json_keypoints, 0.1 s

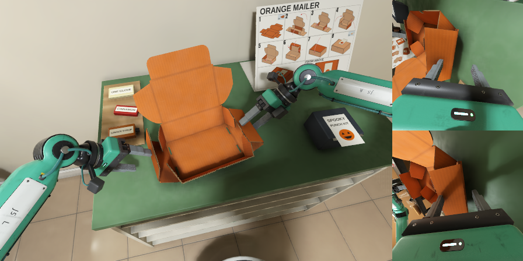R 603 -183 69, 1 69 -72, 0 -72 -69, 72. L 605 183 72, 0 -69 -73, 0 73 -69, 71. Base. Camera 300 123 612, 52 -20 -83, -37 -93 -1
{"right": {"points": [601.9, -265.3, 156.0, 603.0, -149.4, 100.6, 602.8, -215.7, 37.5]}, "left": {"points": [605.2, 265.4, 159.6, 605.3, 216.3, 41.0, 605.3, 150.0, 103.4]}, "base": [0.0, 0.0, 0.000]}

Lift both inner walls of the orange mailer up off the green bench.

{"right": {"points": [603.1, -245.1, 150.0, 604.1, -123.4, 110.6, 603.9, -178.2, 41.0]}, "left": {"points": [606.4, 245.2, 153.7, 606.3, 178.7, 44.5, 606.4, 124.0, 113.3]}}
